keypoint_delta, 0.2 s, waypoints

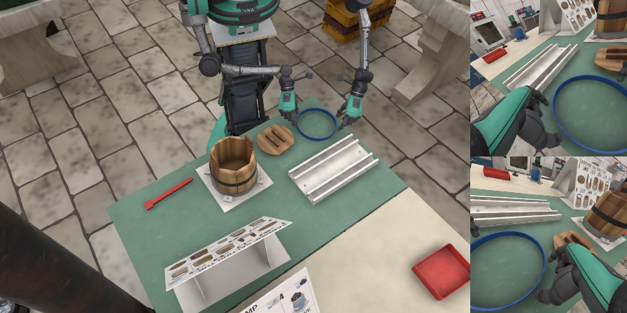R 234 1260 1022, 32 94 -8, -26 0 -97, 41, tips 15 8 125, 15 85 126, 6 44 74, -10 40 66, -21 39 60. L 427 1258 993, -34 94 1, 4 0 100, 41, tips 15 -8 124, 15 -85 125, 6 -44 74, -10 -40 66, -22 -39 60. Base. Camera 1287, -3 84 54, 100 3 0

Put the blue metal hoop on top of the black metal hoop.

R507515499500501505499501496t500500500i500500500m500500499r500500499l500500499 L490516501500501495501500504t500500500i500500500m500500500r500500499l500500500 B500500500
